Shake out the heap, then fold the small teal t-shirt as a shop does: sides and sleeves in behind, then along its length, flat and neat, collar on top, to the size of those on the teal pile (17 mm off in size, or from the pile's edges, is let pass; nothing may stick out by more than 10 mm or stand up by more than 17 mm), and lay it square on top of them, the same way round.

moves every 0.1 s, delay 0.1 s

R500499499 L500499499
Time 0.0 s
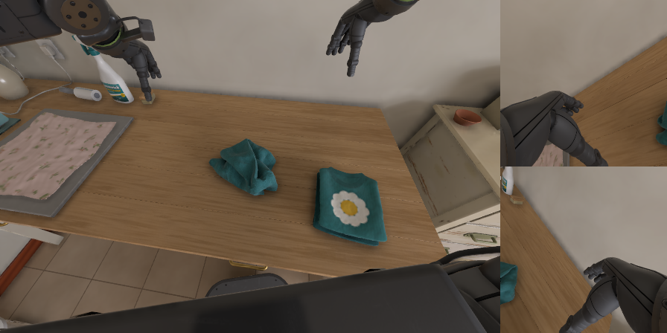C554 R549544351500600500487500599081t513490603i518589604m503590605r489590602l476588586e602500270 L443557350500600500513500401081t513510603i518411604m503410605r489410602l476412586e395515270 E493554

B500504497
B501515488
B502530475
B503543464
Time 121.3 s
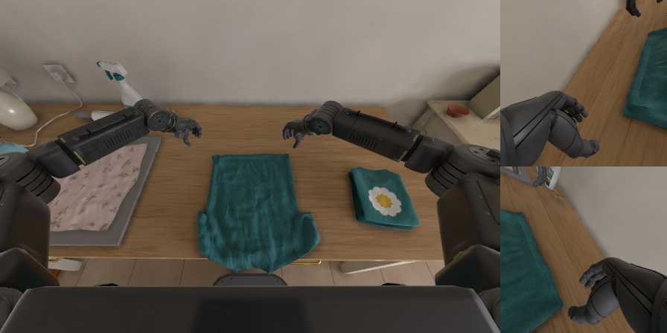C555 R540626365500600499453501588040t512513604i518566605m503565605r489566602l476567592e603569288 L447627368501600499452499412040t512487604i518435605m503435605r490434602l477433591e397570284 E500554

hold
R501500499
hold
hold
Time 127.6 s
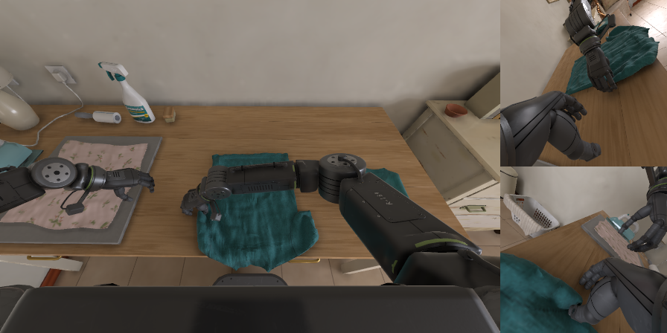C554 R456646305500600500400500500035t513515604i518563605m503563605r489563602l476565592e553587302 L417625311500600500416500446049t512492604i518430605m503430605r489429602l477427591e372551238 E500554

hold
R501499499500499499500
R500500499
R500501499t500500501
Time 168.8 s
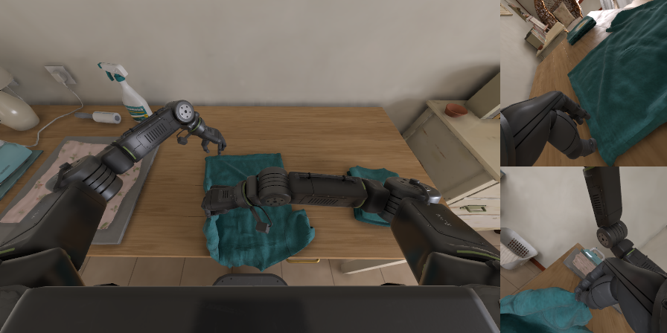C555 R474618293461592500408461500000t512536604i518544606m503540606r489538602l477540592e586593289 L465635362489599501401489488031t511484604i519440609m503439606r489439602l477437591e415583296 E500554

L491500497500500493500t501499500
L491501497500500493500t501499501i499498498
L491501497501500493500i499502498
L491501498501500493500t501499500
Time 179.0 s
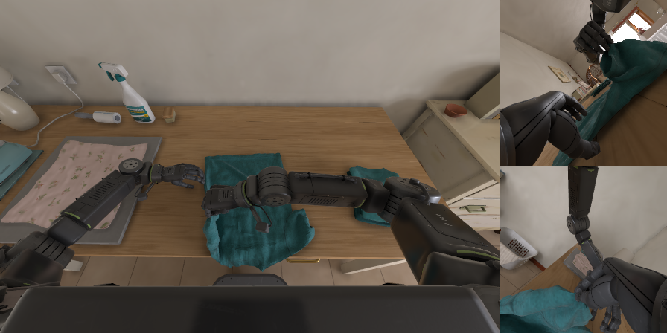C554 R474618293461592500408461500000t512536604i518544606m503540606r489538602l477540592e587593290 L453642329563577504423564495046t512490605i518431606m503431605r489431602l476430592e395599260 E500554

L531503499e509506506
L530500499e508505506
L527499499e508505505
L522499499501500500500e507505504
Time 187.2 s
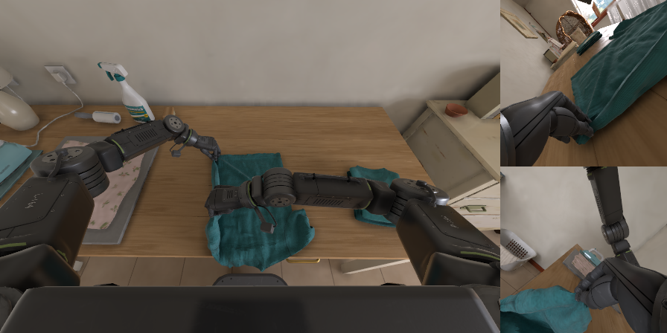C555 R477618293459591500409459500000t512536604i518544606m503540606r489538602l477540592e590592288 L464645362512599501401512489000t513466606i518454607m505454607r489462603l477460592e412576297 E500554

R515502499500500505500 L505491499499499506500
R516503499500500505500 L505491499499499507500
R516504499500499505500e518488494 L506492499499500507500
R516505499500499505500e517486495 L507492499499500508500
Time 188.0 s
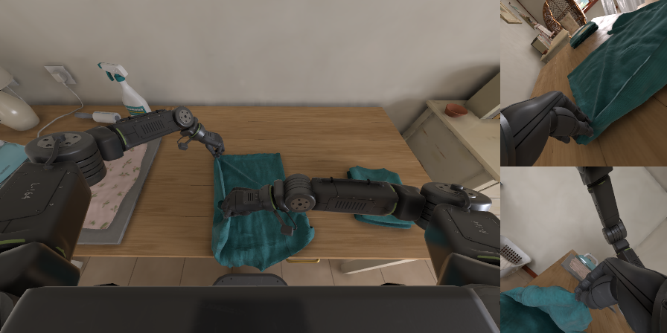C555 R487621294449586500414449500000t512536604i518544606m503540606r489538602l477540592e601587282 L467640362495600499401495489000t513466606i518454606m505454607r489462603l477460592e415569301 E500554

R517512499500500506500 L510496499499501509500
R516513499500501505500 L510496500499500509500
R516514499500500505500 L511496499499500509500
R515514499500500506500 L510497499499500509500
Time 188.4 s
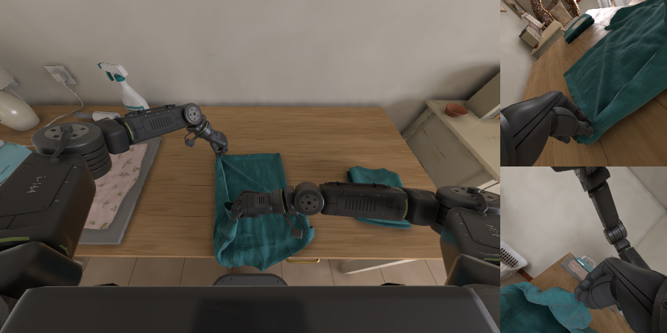C555 R492625294443582500418443500000t512536604i518544606m503540606r489538602l477540592e606585278 L470639362485599498402485490000t513466606i518454607m505454607r489462603l477460592e419566303 E500554

R514514499500500506500 L511498499499501509500
R513514499500500506500 L510499499500501509500
R512514499500500505500 L511500500500501508500e521492508
R512514499500500505500 L510502500500501508500e521495507
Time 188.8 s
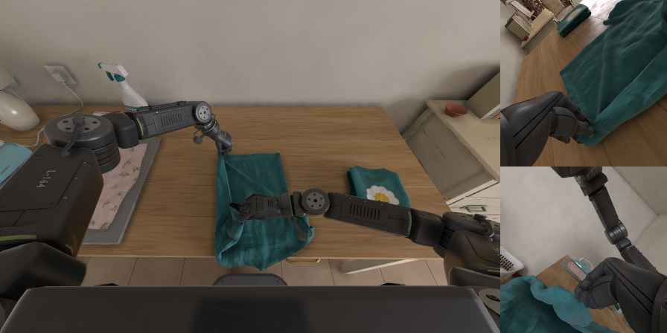C555 R497629294438579499421438501000t512536604i518544606m503540606r489538602l477540592e608593267 L473639362475597497404475490000t513466606i518454607m505454607r489462603l477460592e424564306 E500554

R511513499501500505500 L510503499500501508500
R510513499501500505500 L510504499500502508500
R509512499501500505500 L510505499499501507500
R508512499500500504500 L509506499499501506500
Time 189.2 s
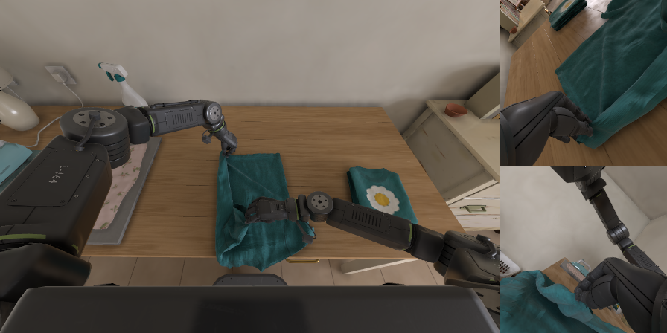C555 R500634294434575500425434500000t512536604i518544606m503540606r489538602l477540592e608598259 L476639363467594497406467492000t513466606i518454607m505454607r489462603l477460592e430562308 E500554

R507511499500500504500 L509506499499501505500
R506511500500500503500 L508505499500501505500
R505510499500501503500 L506505499500501505500
R504508499 L505504499500501504500
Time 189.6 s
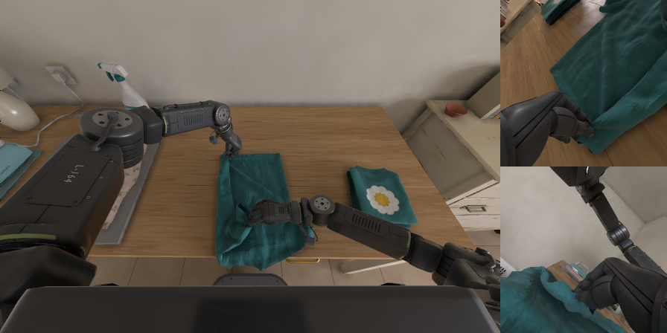C555 R503638294430571500429430500000t512536604i518543606m503540606r489538602l477540592e607601255 L479642363460592496409460493000t513466606i518454607m505454607r489462603l477460592e436563309 E500554

R503505499500500502500 L504503499
R501502499500500501500
hold
hold
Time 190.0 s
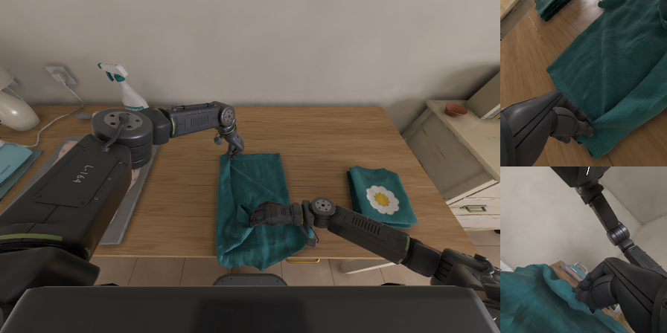C555 R504640294428570500430428501000t512536604i518543606m503540606r489538602l477540592e606603252 L480643363457590497410456494000t513465606i518454607m505454607r489462603l477460592e440564309 E500554

hold
hold
L498499498
R499500500
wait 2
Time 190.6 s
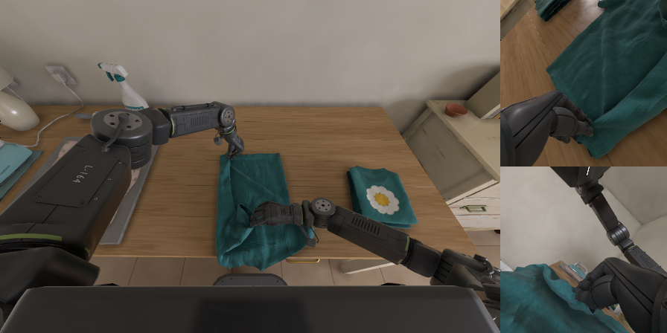C555 R504640294428570500430428501000t512536604i518543606m503540606r489538602l477540592e606603252 L480643363457590497410457494000t513465606i518454607m505454607r489462603l477460592e439564309 E500554

hold
R501501499500500497500 L502501499
R503503499500500494500 L505502499
R506505499501500490500 L509504499
R507506499501500489500e509484514 L511505499501499501500
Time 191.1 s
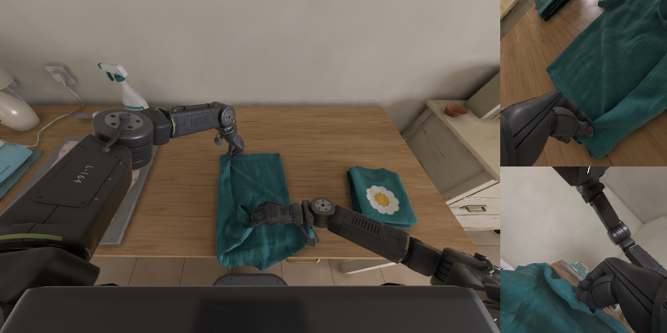C555 R505641294430571500429430501000t512536604i518543606m503540606r489538602l477540592e607602253 L481643363457590497410457494000t513465606i518454607m505454607r489462603l477460592e440565309 E500554

R507506499501500489500 L511505499
R506506499500500490500 L509504499
R504504499500500493500
L502501499
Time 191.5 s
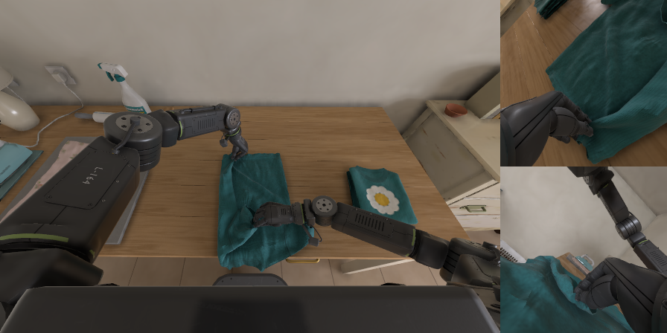C555 R507643294438579501421438500000t512537604i518544606m503540606r489538602l477540592e609597257 L484645363456590497411456493000t513465606i518454607m505454607r489462603l477460592e444566309 E500554

hold
R500499499
hold
hold
Lt506458476
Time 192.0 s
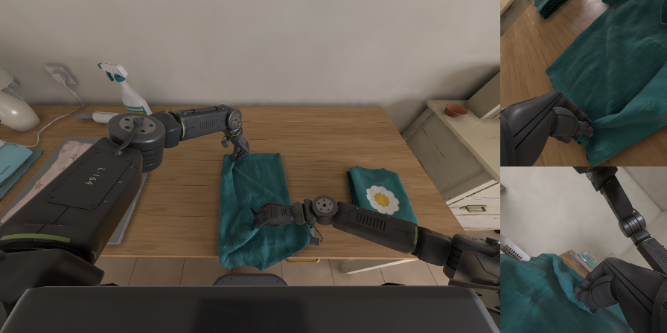C555 R508644294442581500419442500000t512537604i518544606m503540606r489538602l477540592e610596258 L485646363456590497411456493000t513465606i518454607m505454607r489462603l477460592e445567309 E500554

Rt505529483i498482491m501491494r500502500l499502500 Lt505463481i498522490m499511494r500498500l500498500
Rt502512494i499497498m500502498r500507500l499507501 Lt502482492i499509495m499502496r500494500l499492501
Rt500492500i500509500m499512499r499514500l499515501 Lt500505499i500494500m500493498r500486500l499486500
Rt500485501i499513500m499509498r500515500l500515500 Lt501513499i500492499m501490499r500486500l500485500
Rt500482502i499512499m500512499l501509499 Lt501514498i500490498m501492499l501492499
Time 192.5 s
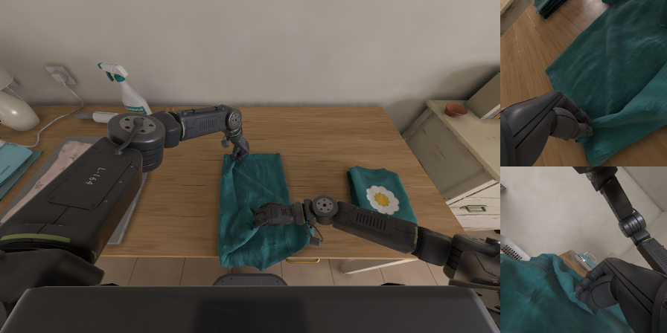C555 R508644294442581500419442500000t512537603i518546606m504545606r489543602l476545592e610596258 L485646363456590497411456493000t512465606i518453607m502452606r489458602l476455593e445567309 E500554

Rt500490501i500506499m500507500r501506500l501505499 Lt500510499i500494499m500496500r500494500l501495499
Rt500497500 Lt500503500i500498500
Ri500499500 Lt500500501l500498500
hold
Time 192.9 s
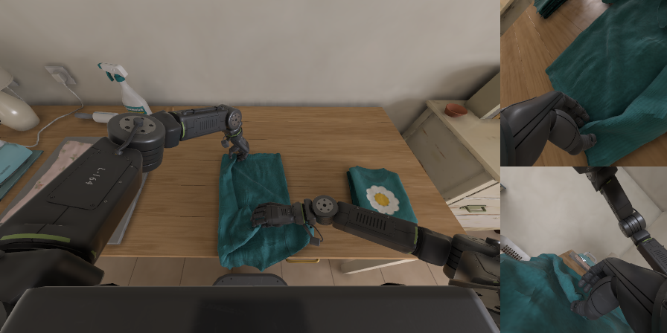C555 R508644294442581500419442500023t513522605i518557605m503557605r490556602l476558592e610596258 L485646363456590497411456493022t513478604i518444605m503444605r489444602l477443591e445567309 E500554

Lt500499500
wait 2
R504495499 L503495499
R509489499 L507490499
R516484499500500499500 L510485499
R520481499500501498500 L509482499500500499500
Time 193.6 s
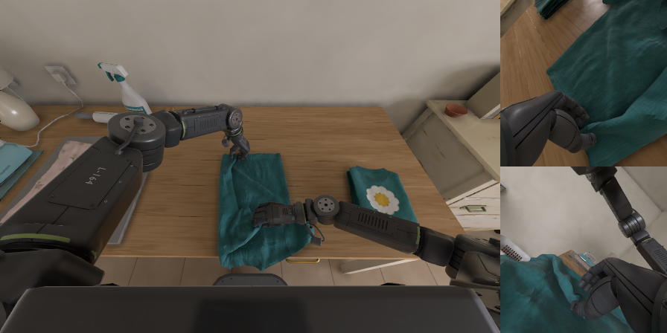C555 R509643294442581500419442500022t513522605i517557605m503557605r490557602l476558592e611595258 L486645363456590497411456493020t513477604i518444605m503444605r489444602l477442592e445566309 E500554

R524480500499504496500 L505480499501499496500
R526479500498507493500 L501479499501497493500e486486502
R528478500498508490500 L499478498501495491500e480485501
R530477500498509489500 L497478498501495490500
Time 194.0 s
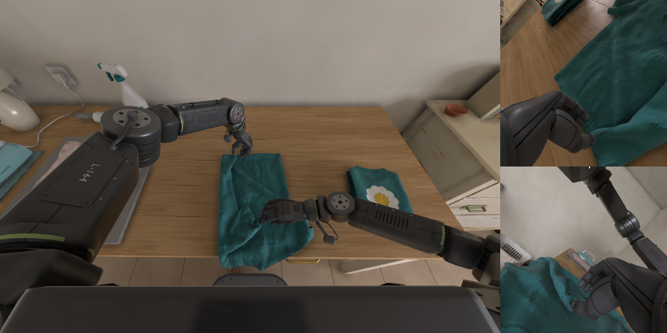C555 R517636294445584502416445504022t513522605i517557605m503557605r490557602l476558592e617587255 L489639363459591497409459492020t513477604i518444605m503444605r489444602l477442592e443563310 E500554

R533477500498510488500 L496478496501494490500
R534477500498510488500 L495479496502494490500
R535479501498510488500 L494480495502494490500
R534480502498510489500 L493481494502495489500
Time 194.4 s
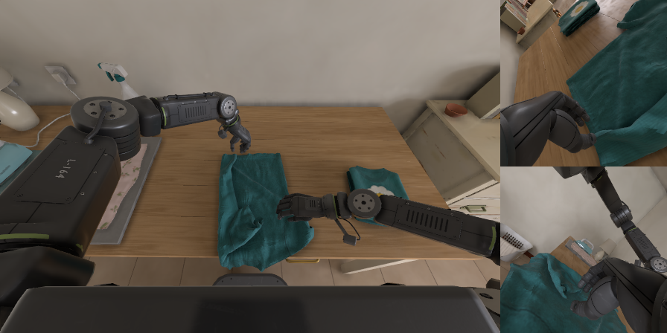C555 R527630294456590505411456513022t513522605i517557605m503557605r490557602l476558592e624573252 L488633362468595496406468486020t513477604i518444605m503444605r489444602l477442592e434558310 E500554

R533483502498510489500 L492483493501495490500
R532486502498510489500 L492485493501495490500
R530488502498509490500 L491487493501495491500
R527490501498507491500 L491489493501496492500
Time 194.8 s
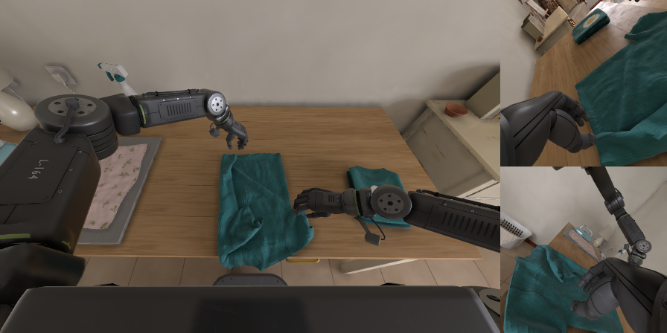C555 R540623295470595507408469526022t513522605i517557605m503557605r490557602l476558592e628561245 L487626361481598497404481479020t513477604i518444605m503444605r489444602l477442592e425556308 E500554

R524493501498506492500 L491491494501497493500
R520495501499505494500 L492494495501497495500
R513497500499504496500 L494497496
R506498500500502498500 L496498497500499498500
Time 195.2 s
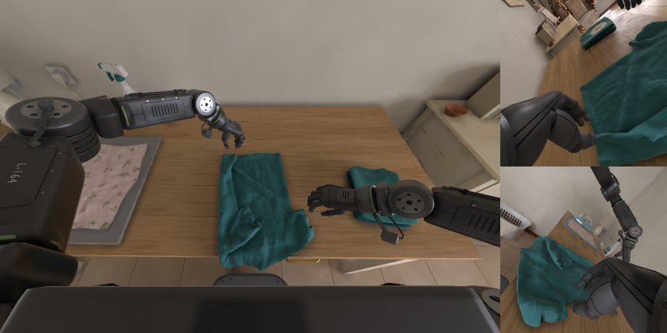C554 R549621296480598507408479534022t513522605i517557605m503557605r490557602l476558592e630554241 L484623359489599497404489475020t513477604i518444605m503444605r489444602l477442592e418555305 E500554

hold
hold
hold
R501499502t500497500i500503500m500503500r500503500l500503500 L499499491t500503500i500497500m500497500r500497500l500497500
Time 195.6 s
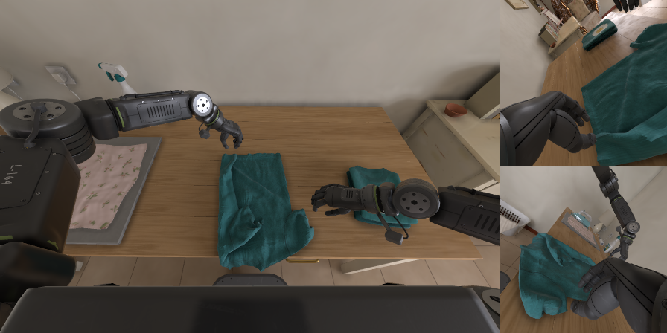C555 R551620296482598507409480536022t513522605i517557605m503557605r490557602l476558592e630553239 L484623359491600497404491474020t513477604i518444605m503444605r489444602l477442592e416555304 E500554

R503498505500499500500t500492500i500508500m500508500r500509500l500509500 L499498482500501499500t500509500i500491500m500492500r500491500l500491500
R506497509500498500500t500489500i500511500m500510500r500510500l501509500 L500496474501502498500t500509500i500491500m500491500r500491500l500491500e486492494
R507497510m500508500r500508500 L501496469
R509497512500498501500l500504500 L502496466501503497500
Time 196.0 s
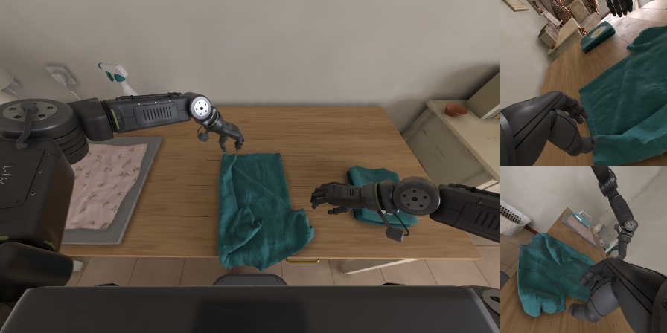C555 R552620298481598507408480535037t513515605i517564605m503564605r490564602l477566592e630553240 L484622354492600498404491475034t513484604i518437605m503437605r489436602l477435592e413554303 E500554

R509497514501498501500 L503496463500503497500
R510497516501498501500 L504496460500503497500
R510497517501497501500 L505497459500503497500
R511497518500497501500 L507497458500504497500e487494492
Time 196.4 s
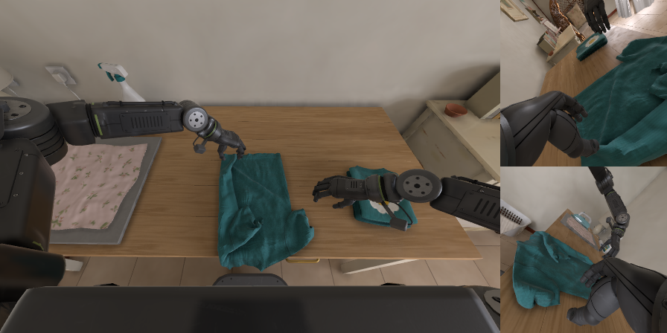C554 R555619303480598507408479532045t513511605i517568605m503568605r490568602l477570592e630554241 L485621343495600499403495478039t513487604i518435605m503434605r489434602l477433592e407551300 E500554

R511497519500497501500 L508498459500504496500e490495493
R511497520500497501500 L510499460500504497500e493495495
R510498521501497501500 L513499461500505497500e497495498
R509498522501497501500 L520500461500505498500
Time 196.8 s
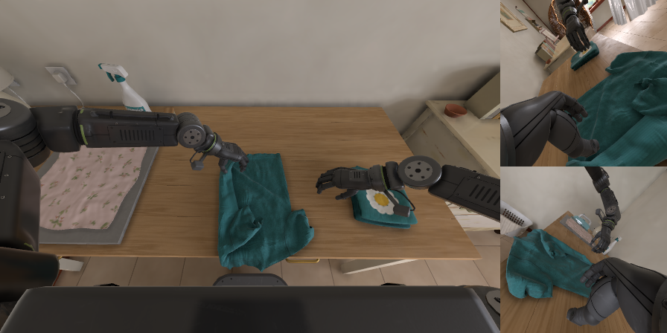C554 R559619309479597506407478529045t513510605i517568605m503568605r490568602l477570592e629557244 L488621330498600500402498482039t513487604i518435605m503434605r489434602l477433592e403549297 E500554

R508498523501497500500 L527501461500506499500
R507499524501497500500 L534503462500506500500
R506499524501497501500 L540504463500506500500
R505499524500497501500 L546505465499506500500
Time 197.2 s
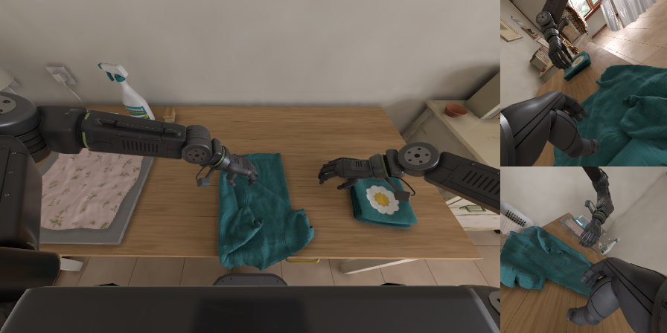C554 R562618317478597506406477525045t513510605i517568605m503568605r490568602l477570592e628560249 L496621317499600500401500488039t513487604i518435605m503434605r489434602l477433592e406548299 E500554

R503499523500497501500 L549506467499506499500
R502499523501497501500e492511522 L550507471500505499500
R500500523501496501500e492509521 L549507476500505499500
R499500522501496501500 L547507481500505499500
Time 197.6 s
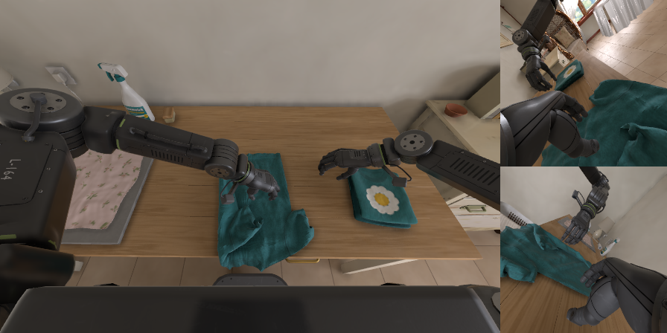C555 R563618325476597505406475522045t513510605i517568605m503568605r490568602l477570592e626565255 L511623306499600500400499495039t513487604i518435605m503434605r489434602l477433592e419552306 E500554

R499501522501496501500 L544507486500504499500
R499502521501497502500 L541509490e542511508
R499502520501497502500 L537511492
R499502519500497501500 L534513494500501500500
